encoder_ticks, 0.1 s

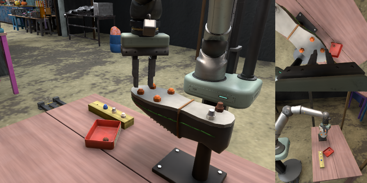R joints -24 38 -32 73 21 74 123, 646 55 234, 2 1 -100, 75 -66 1, 27. Torso joints 450. Base. Camera 1050 372 430, -71 -59 -40, -64 77 2
1772,2484,1679,2873,2284,2886,3450,27,450,0,0,2048

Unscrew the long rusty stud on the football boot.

1706,2414,1673,2965,2275,2774,3465,27,450,0,0,2048
